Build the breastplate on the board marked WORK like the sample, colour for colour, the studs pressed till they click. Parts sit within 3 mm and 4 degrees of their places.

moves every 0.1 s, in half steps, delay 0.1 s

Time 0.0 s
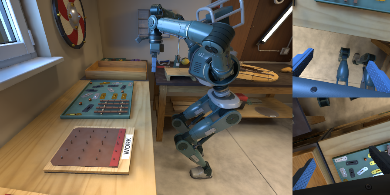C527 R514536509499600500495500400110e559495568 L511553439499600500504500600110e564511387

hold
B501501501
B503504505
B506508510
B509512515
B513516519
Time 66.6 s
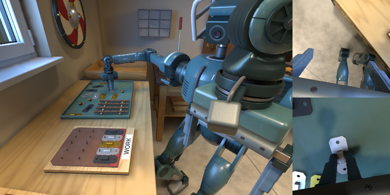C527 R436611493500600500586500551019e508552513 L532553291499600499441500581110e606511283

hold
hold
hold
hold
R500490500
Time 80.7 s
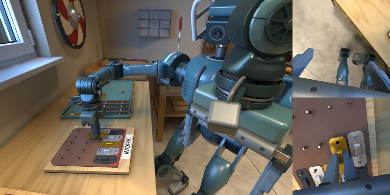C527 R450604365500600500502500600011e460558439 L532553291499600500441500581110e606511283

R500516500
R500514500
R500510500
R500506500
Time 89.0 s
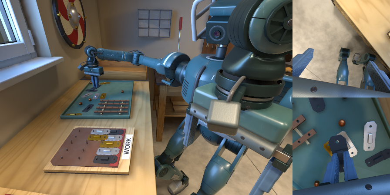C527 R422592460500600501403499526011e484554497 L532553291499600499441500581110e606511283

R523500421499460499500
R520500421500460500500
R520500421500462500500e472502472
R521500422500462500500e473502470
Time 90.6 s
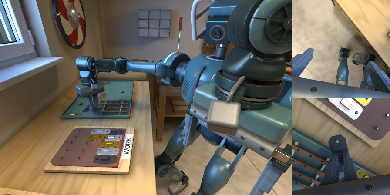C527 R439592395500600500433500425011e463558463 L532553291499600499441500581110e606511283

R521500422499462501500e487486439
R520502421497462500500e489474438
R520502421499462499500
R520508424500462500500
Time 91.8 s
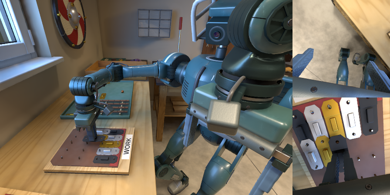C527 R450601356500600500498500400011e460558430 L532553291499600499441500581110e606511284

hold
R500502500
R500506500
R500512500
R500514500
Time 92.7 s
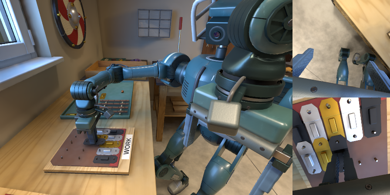C527 R450605356500600500498500400011e460560430 L532553291499600500441500581110e606511284

R500512500
R500508500
hold
hold
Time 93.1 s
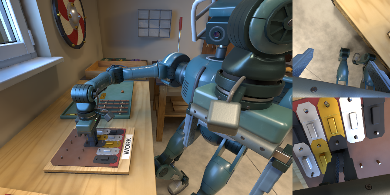C527 R450607356500600500498500400011e461561430 L532553291499600500441500581110e606511284

hold
R500500500500500500510
R500500500500500500508
hold
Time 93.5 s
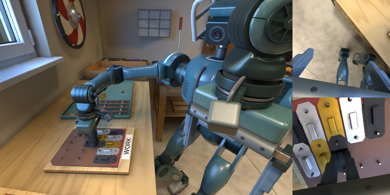C527 R450607356500600500498500400018e461561430 L532553291499600500441500581110e606511284

hold
R500496500
R500486500
R500474500
R500464500
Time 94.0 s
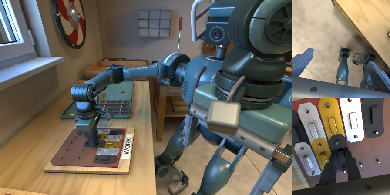C527 R450604357500600500498500400019e460560430 L532553291499600500441500581110e606511284

R497456514500508500500
R493452538501520501500
R486458568500530500500
R482472592500536500500
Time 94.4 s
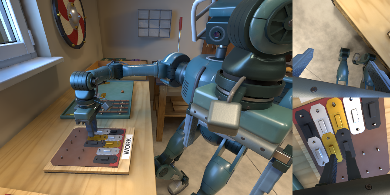C527 R449596362500600500488500401019e460557433 L532553291499600500441500581110e606511284

R479486606500540500500
R480494610501540499500
R480498610501540499500
R480500610500540500500
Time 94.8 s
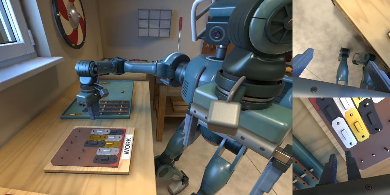C527 R444593384500600500461500408019e460556452 L532553291499600500441500581110e606511284

R479500612500540500500
R479500609501540499500
R479500609501540499500
R477500610501540501500
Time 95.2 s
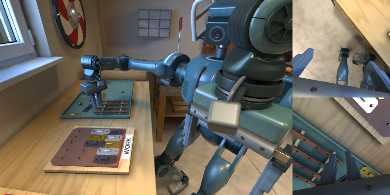C527 R440593407500600500436500424019e466556473 L532553291499600500441500581110e606511284

R477500610501540501500
R477500610501540499500
R479500609501538499500
R480500610500538500500
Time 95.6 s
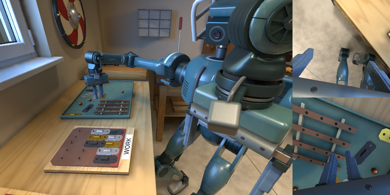C527 R435593431500600500416500446019e476555489 L532553291499600500441500581110e606511284

R479504612500540500500
R477510610500540500500
R479520603501540501500
R482534595503538500500
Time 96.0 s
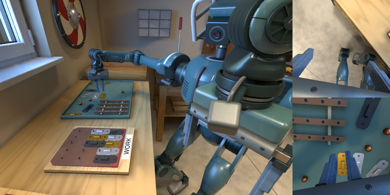C527 R431595454500600499404500472019e487554500 L532553291499600500441500581110e606511284

R486542571501532499500
R491544540500522500500
R497534517500514500500
hold
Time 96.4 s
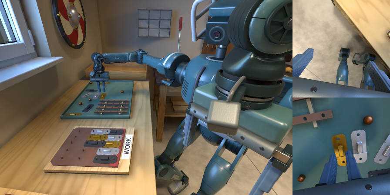C527 R428603467500600500400500492019e492553504 L532553291499600500441500581110e606511284

R500504500
hold
hold
R501506499
R501514499
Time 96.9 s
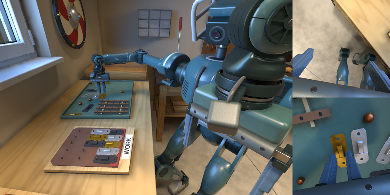C527 R428604467500600500400500494019e493553505 L532553291499600500441500581110e606511284

R501522499
R501526499
R500520500
R500512500
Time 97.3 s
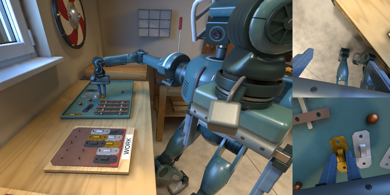C527 R428609467500600500400500494019e493553505 L532553291499600499441500581110e606511284

R500506500
R500504500
hold
hold
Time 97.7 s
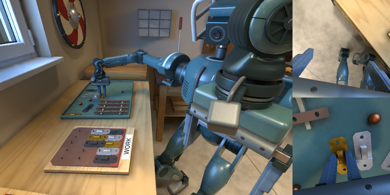C527 R428610467500600500400500494019e493553505 L532553291499600499441500581110e606511284

R500500500500500500481
hold
hold
hold
hold
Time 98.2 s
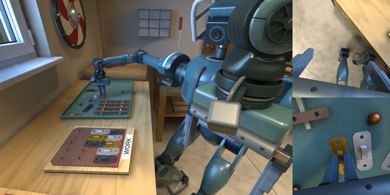C527 R428610467500600500400500494011e493553505 L532553291499600499441500581110e606511284

hold
R500490500
R500480500
R500468500
R500460497500502500500
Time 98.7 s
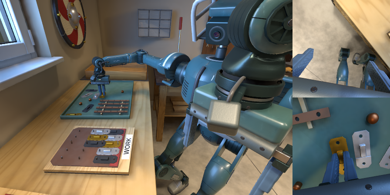C527 R428607467500600500400500494011e493553505 L532553291499600499441500581110e606511284

R501448484500512500500
R506442466500522500500
R511448438501530501500
R514462415500536500500
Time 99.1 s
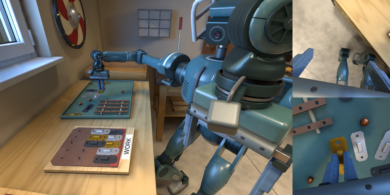C527 R430595460500600500400500508011e490553503 L532553291499600499441500581110e606511284

R517478404500538500500
R518490400501538499500e455502463
R518496400500538500500e455498458 Le503494500
R518498400500538500500
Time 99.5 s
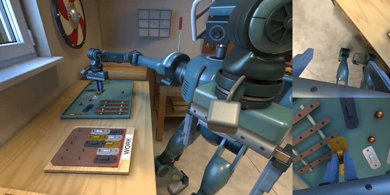C527 R433592442500600501405500532011e483554497 L532553291499600499441500581110e606511284

R518500400500538500500
R517500398499538499500
R516500400499538499500
R518500400500538500500
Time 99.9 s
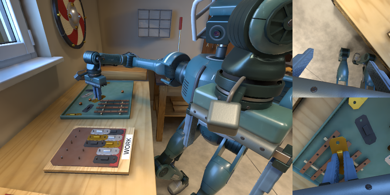C527 R437592420500600500417500556011e473555485 L532553291499600499441500581110e606510284

R518500400500538500500e460498429
R518500400500538500500
R517500398500538500500
R518502400500538500500
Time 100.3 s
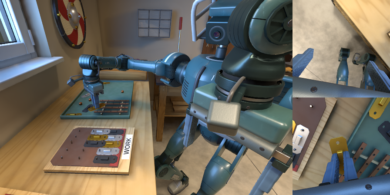C527 R441592396500600500438500579011e463555465 L532553291499600499441500581110e606511284

R517500401499538501500
R517500398499538501500
R517500398500538500500
R517502398500538500500
